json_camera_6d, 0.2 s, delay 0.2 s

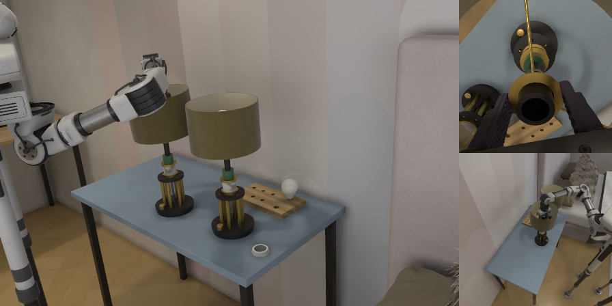R -242 -100 1640, 11 92 36, -28 -32 91, 55. Base. Camera 802, -8 -93 -35
{"arm": {"position": [-0.242, -0.100, 1.640], "rotation": [-0.955, 0.201, -0.218, -0.275, -0.324, 0.905], "gripper": 0.055}, "base": [0.000, 0.000, 0.000]}

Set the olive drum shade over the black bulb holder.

{"arm": {"position": [-0.242, -0.095, 1.642], "rotation": [-0.956, 0.191, -0.224, -0.277, -0.326, 0.904], "gripper": 0.045}, "base": [0.000, 0.000, 0.000]}
